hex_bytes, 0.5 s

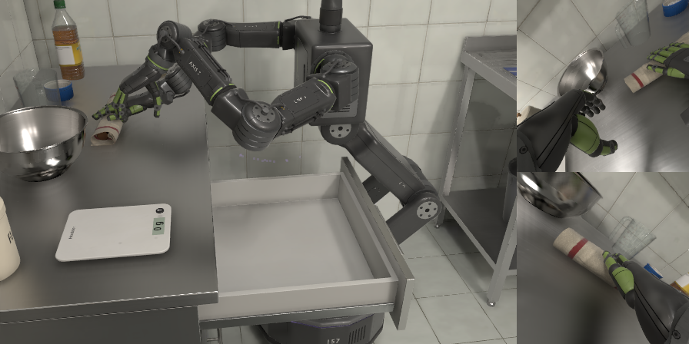R -399 683 1394, -33 94 -6, -94 -34 -6, 27, tips 55 104 74, 27 142 97, 4 150 105, -18 142 101, -40 125 82. L -301 534 1193, 1 100 0, 100 -1 9, 62, tips 15 -8 125, 21 -85 125, 4 -85 125, -13 -85 122, -28 -87 109. Base. Camera 1572, 0 51 86, 100 1 0

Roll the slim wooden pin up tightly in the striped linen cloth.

8099B18C2800800800B257F07FA8077FF80B7F480181B7DD80582F7DA7FD7EE81B8008008008008008005B2800800800800800800800800800800800800800800800800800800
